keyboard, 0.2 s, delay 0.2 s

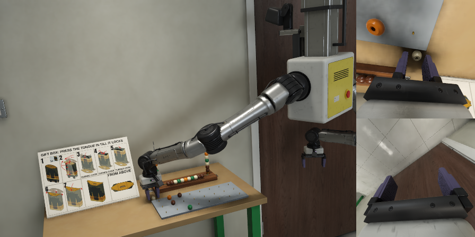R 692 782 1823, 0 100 0, -99 0 14, 94. L -185 721 1478, 1 100 0, -95 1 -32, 34. Base. Camera 1503, -2 24 97, 100 9 0

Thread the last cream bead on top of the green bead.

L> x18
